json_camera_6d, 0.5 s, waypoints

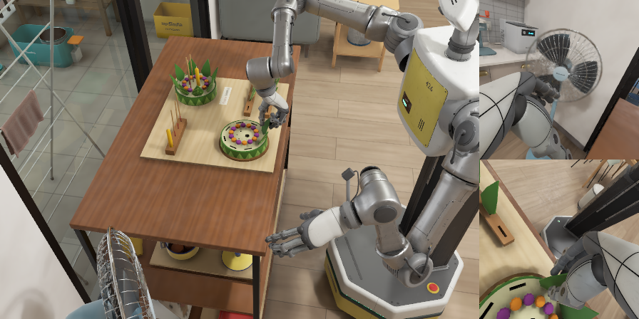R 95 -126 1579, -32 72 62, 93 12 34, 16, tips 16 35 134, 25 66 136, 7 67 135, -10 43 71. L 118 167 1113, -56 15 81, 67 -49 56, 104, tips 9 10 133, 25 -112 135, 7 -113 135, -11 -113 131. Camera 1155, -3 -69 -73
{"right": {"position": [0.095, -0.126, 1.579], "rotation": [-0.169, -0.687, 0.707, 0.932, 0.121, 0.341], "gripper": 0.016, "thumb": [0.016, 0.035, 0.134], "index": [0.025, 0.066, 0.136], "middle": [0.007, 0.067, 0.135], "ring": [-0.010, 0.043, 0.071]}, "left": {"position": [0.118, 0.167, 1.113], "rotation": [-0.480, -0.860, -0.170, 0.675, -0.486, 0.555], "gripper": 0.104, "thumb": [0.009, 0.010, 0.133], "index": [0.025, -0.112, 0.135], "middle": [0.007, -0.113, 0.135], "ring": [-0.011, -0.113, 0.131]}}

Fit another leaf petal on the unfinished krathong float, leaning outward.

{"right": {"position": [0.119, -0.192, 1.561], "rotation": [-0.108, -0.701, 0.705, 0.938, 0.163, 0.306], "gripper": 0.016, "thumb": [0.016, 0.035, 0.134], "index": [0.025, 0.066, 0.136], "middle": [0.007, 0.067, 0.135], "ring": [-0.010, 0.043, 0.071]}, "left": {"position": [0.118, 0.167, 1.113], "rotation": [-0.480, -0.861, -0.170, 0.675, -0.486, 0.555], "gripper": 0.104, "thumb": [0.009, 0.010, 0.133], "index": [0.025, -0.112, 0.135], "middle": [0.007, -0.113, 0.135], "ring": [-0.011, -0.113, 0.131]}}
